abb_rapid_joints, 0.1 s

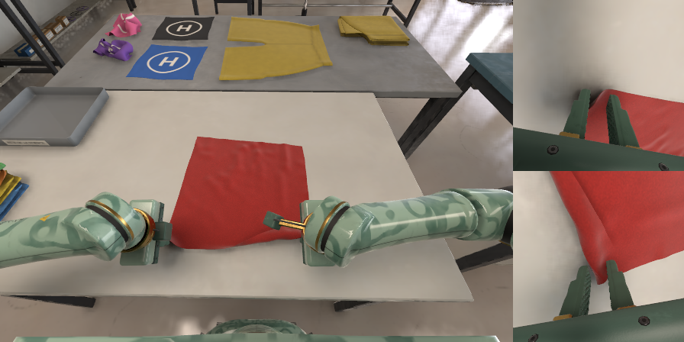R joints 63 35 -90 138 78 -124 51, 337 -109 31, 33 1 -94, 94 1 33, 21. L joints 48 57 -73 143 73 -113 28, 335 207 29, 29 1 -96, 96 2 29, 22. Torso joints 290. Base. Head 0 54. Camera 158 0 516, 59 0 -81, 0 -100 0
T_ROB_R: MoveAbsJ [63.2,35.1,-90.4,137.8,78.4,-124.3,50.6], vmax, fine, tool0;
T_ROB_R: g_MoveTo 20.9;
T_ROB_L: MoveAbsJ [48.3,56.5,-73.4,143.4,72.7,-113.1,28.4], vmax, fine, tool0;
T_ROB_L: g_MoveTo 21.7;
Set_torso [290.4];
Set_base [0.0,0.0,0.0];
Set_head [-0.1,54.0];

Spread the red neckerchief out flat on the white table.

T_ROB_R: MoveAbsJ [66.1,35.3,-88.4,137.9,86.8,-124.0,50.6], vmax, fine, tool0;
T_ROB_L: MoveAbsJ [53.0,56.5,-72.2,143.3,85.2,-116.3,29.9], vmax, fine, tool0;
T_ROB_L: g_MoveTo 23.2;
Set_base [0.0,-0.1,0.0];
